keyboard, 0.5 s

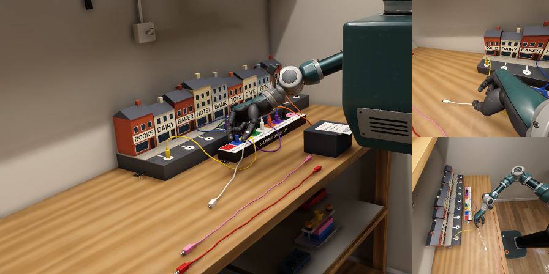R 54 427 1237, -35 70 -62, -87 1 49, 13, tips 15 27 124, 15 66 125, 7 44 74, -10 40 66, -22 39 59. Base. Camera 550, -3 32 95, 100 8 0

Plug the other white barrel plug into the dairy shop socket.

> a33 f43 s82 q11
